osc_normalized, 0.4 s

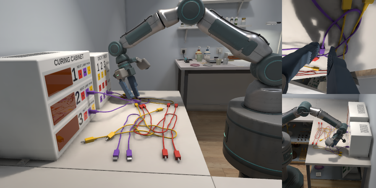R 600 147 40, -39 0 -92, -26 -96 11, 26. Base. Camera 164 904 314, 45 -84 -30, -88 -47 -3

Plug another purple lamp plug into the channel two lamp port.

[-0.025, 0.017, -0.018, 0.026, -0.013, -0.042, 0.51, 0.000, 0.000, 0.000]
